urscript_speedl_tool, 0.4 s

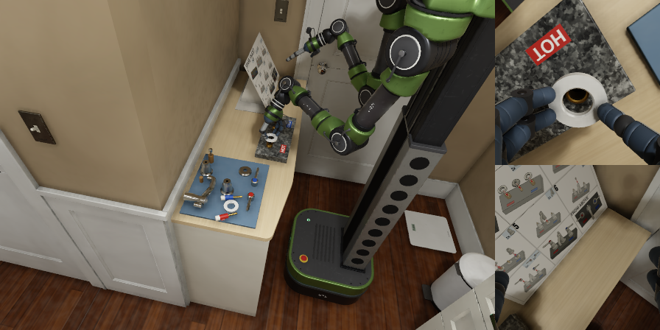R 299 702 1466, -34 77 55, 85 0 52, 126, tips 0 -75 146, 12 74 147, -12 74 147. L 147 884 1064, 0 100 1, -81 1 -58, 38, tips 0 27 143, 12 -28 146, -12 -27 146. Base. Camera 988, 3 71 70, 100 -5 0

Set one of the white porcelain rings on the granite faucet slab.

speedl(in_tool([0.000, 0.000, 0.000, 0.00, 0.00, 0.00]), a=5) # right
rq_move(0) # right
set_thumb([0.000, 0.000, 0.000]) # right
set_index([0.000, 0.000, 0.000]) # right
set_middle([0.000, 0.000, 0.000]) # right
speedl(in_tool([-0.004, 0.000, 0.034, 0.07, -0.08, 0.00]), a=5) # left
rq_move(208) # left
set_thumb([0.000, 0.000, 0.000]) # left
set_index([0.000, 0.000, 0.000]) # left
set_middle([0.000, 0.000, 0.000]) # left
set_base([0.000, 0.000, 0.000])
